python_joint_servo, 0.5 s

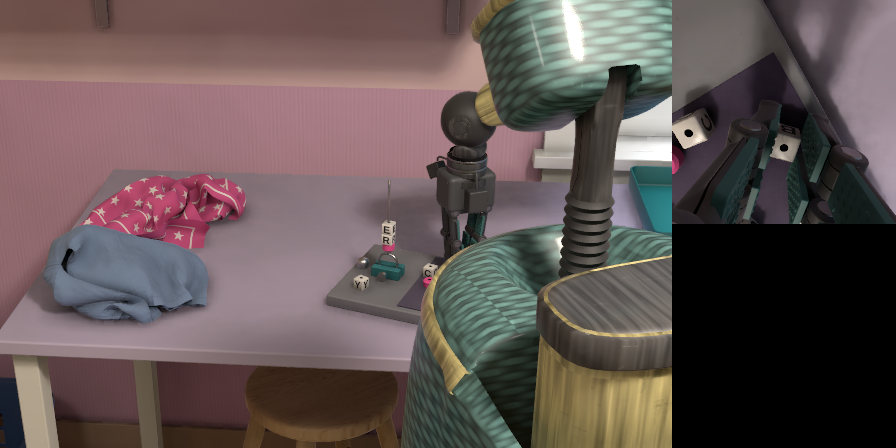R joints 136 29 33 107 -55 -56 46, 718 -181 50, 0 0 -100, 2 -100 0, 17. Torso joints 432. Camera -774 502 870, 86 -27 -43, -30 -95 -1
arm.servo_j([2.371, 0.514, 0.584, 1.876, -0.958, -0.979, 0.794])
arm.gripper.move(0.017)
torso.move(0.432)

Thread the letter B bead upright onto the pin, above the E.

arm.servo_j([2.395, 0.521, 0.598, 1.869, -0.938, -1.014, 0.801])
arm.gripper.move(0.011)
torso.move(0.433)
